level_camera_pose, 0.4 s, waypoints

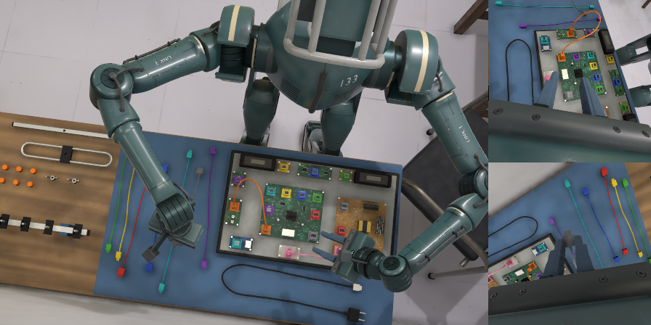R -151 1174 63, -10 98 -20, -92 -2 39, 17. L 201 1213 55, -62 70 34, 48 0 88, 34. Base. Camera 1420, 1 98 21, 100 -1 0
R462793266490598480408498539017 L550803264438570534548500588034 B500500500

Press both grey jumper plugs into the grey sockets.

R471766295484597485428498569000
